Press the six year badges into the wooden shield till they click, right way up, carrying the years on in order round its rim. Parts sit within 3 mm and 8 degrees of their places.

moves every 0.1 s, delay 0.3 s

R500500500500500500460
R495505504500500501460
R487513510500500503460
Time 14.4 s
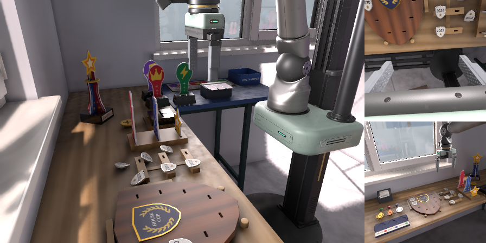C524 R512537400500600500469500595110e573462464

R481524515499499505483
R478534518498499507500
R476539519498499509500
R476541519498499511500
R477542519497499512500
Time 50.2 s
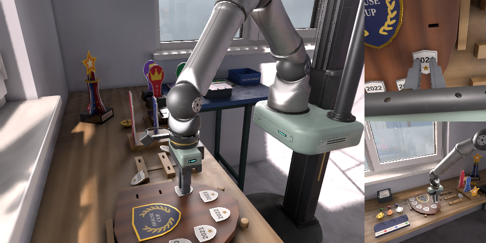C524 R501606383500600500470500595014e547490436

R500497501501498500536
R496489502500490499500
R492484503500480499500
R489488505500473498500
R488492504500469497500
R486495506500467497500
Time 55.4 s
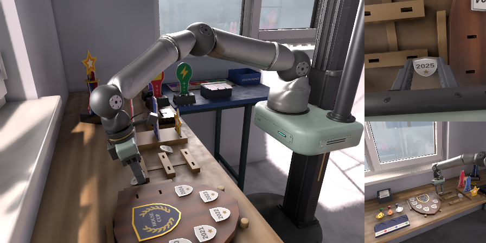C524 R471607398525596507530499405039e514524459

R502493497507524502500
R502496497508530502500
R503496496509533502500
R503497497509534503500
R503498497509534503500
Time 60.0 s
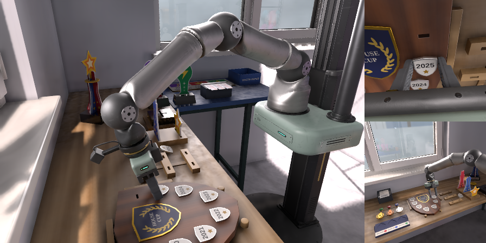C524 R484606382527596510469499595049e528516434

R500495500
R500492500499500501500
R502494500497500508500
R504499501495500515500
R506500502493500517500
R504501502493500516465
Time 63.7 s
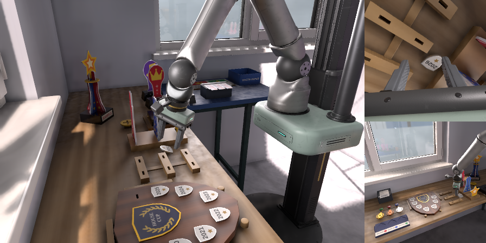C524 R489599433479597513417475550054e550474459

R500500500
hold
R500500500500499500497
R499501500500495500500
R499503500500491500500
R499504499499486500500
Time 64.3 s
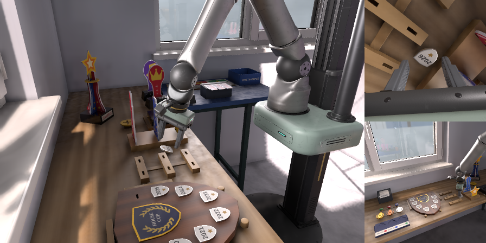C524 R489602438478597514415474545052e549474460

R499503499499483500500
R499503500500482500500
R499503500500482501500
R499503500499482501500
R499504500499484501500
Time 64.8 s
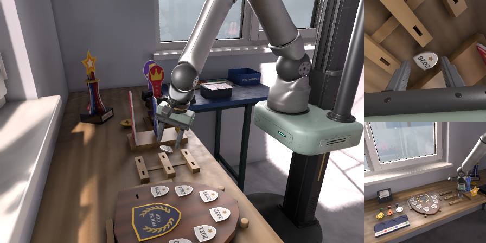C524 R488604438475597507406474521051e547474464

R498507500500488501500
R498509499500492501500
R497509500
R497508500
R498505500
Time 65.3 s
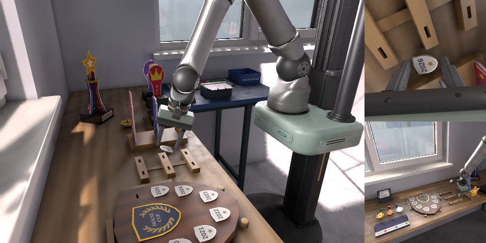C524 R487607438473596499404473495051e545475467

R500502500
hold
R500500500500500500460
R500500500500500500460
R500500500500500500460
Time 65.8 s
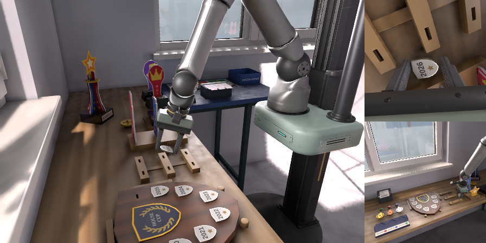C524 R487609438472596499404472495051e544477465

R500500500500500500490
R500500500500500500490
R500500500500500500490
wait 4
R501491500500501500500
R502483498499503500500
R500483490496513499500
R496487483493524498500
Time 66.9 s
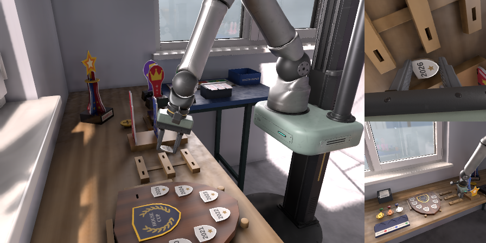C524 R487608438472596499404472496044e545476466

R495491479492529497500e499502495
R495493478491532497500
R495496479490533497500
R496496481491533497500
R495497482491533497500
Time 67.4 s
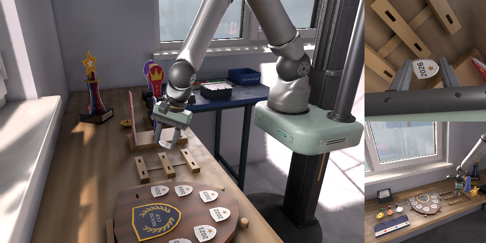C524 R485601429475597499411478541044e546475465

R495498482491533497500
R496498483492533497500
R496498484493533497500
R496499484493534497500
R496499484492534496500
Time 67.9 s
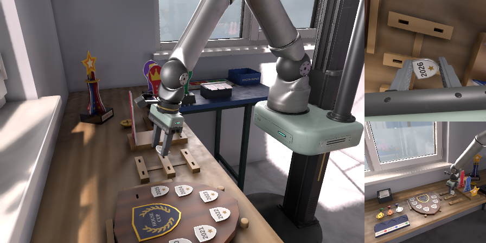C524 R482599419479598496454493588044e546477458

R496498484492533496500
R495499484493533496500
R496499484494534496500
R495499484494534496500
R495499483494533496500
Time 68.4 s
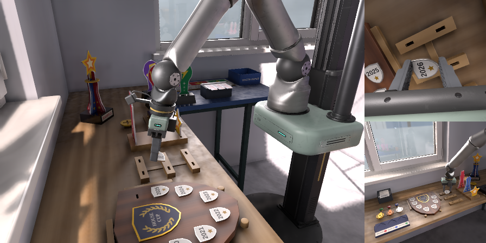C524 R480599410484599495517508598044e547481449

R495500482494533496500
R496499481495534496500
R495500481495534496500
R494500479495533496500
R494501477495532496500
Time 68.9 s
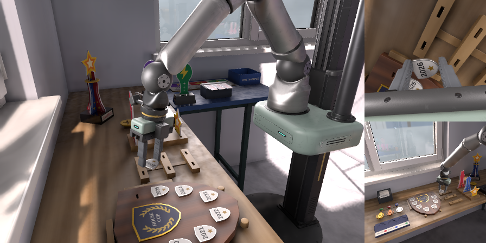C524 R477598400488599493574514565044e547486440

R495502478496527496500
R495503482498520497500
R497502490499511499500
hold
hold
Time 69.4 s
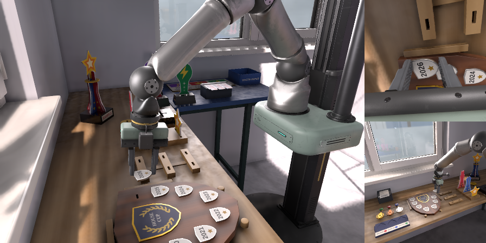C524 R474599389491599492598510516044e547494431

hold
R498501493
R496503486
R496507484
R497509486500500500500
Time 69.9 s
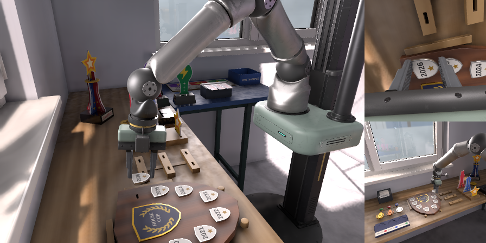C524 R473599386490599492599511513044e547495430

R498509492
R499508496
R500507499500500500500
R500506500
R500504500
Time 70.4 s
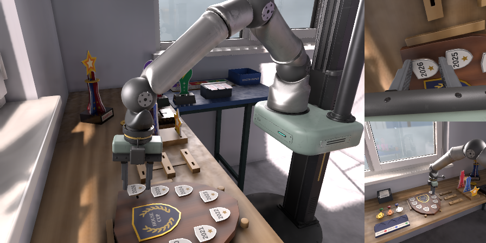C524 R472604381491599492599510513044e545501426

hold
hold
hold
R500500500500500500510
R500500500500500500505
hold
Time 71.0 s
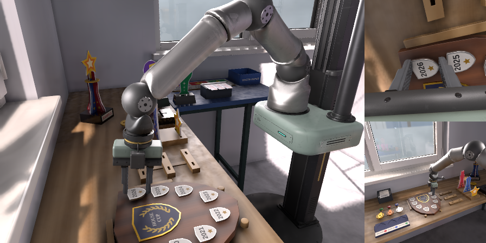C524 R472605381491599492599510513044e544502426

hold
R500499500
R500496500
R500496498503500497500
R501499493507500492500
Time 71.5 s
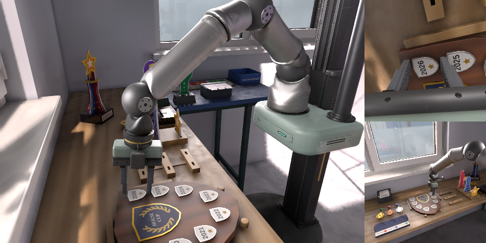C524 R472605381491599492599510513049e544502426

R501502493507500492500
hold
R501499500
R500500500500500500500
R500500500500500500465
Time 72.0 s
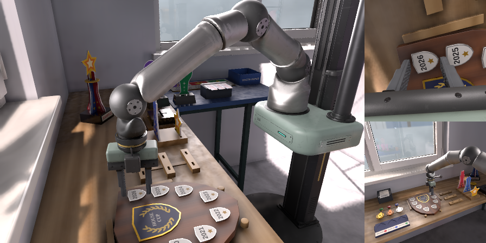C524 R472605378500600500599500514049e542509424

R500500500
hold
hold
R500502500
R500507500
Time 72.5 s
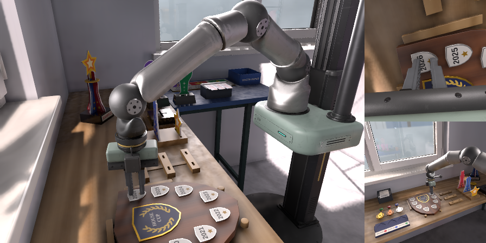C524 R472604378500600500599500514014e542509424

R500511500
R500512500
R501516501
R501519501
R500519501
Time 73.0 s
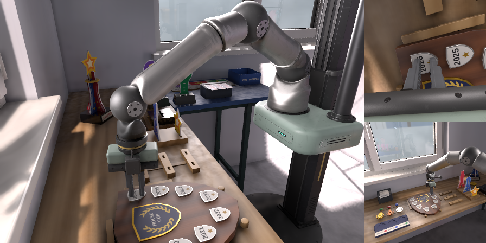C524 R472606378499600500599501514014e541510423

hold
hold
R500507501
R501494501501500499540
R503475502500500500540
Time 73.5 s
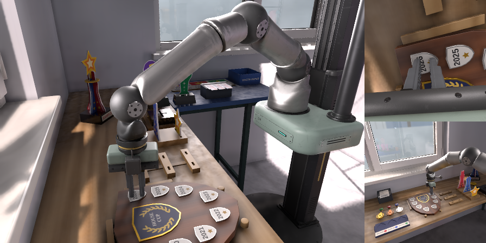C524 R472606378500600500599500514014e541510423

R506457502499500501540
R509454503500500500526
R510457503
R508465503
R504475502
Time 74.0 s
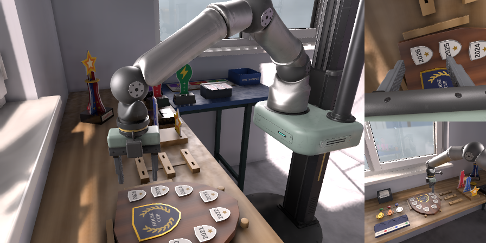C524 R475591379500600500599500514080e546501426

R501487500
hold
hold
hold
hold
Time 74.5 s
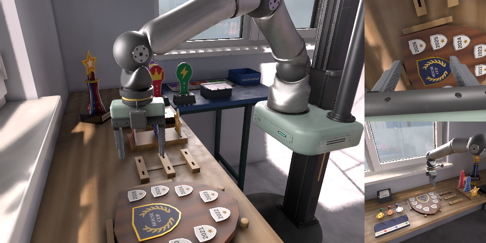C524 R477579380500600500599500514080e549495428

hold
hold
hold
hold
hold
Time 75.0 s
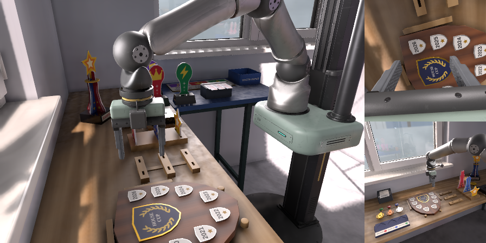C524 R477579380500600500599500514080e549495428

hold
hold
hold
hold
hold
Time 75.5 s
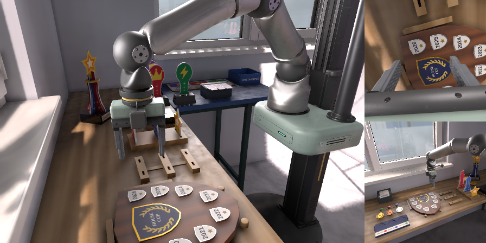C524 R477579380500600500599500514080e549495428

done
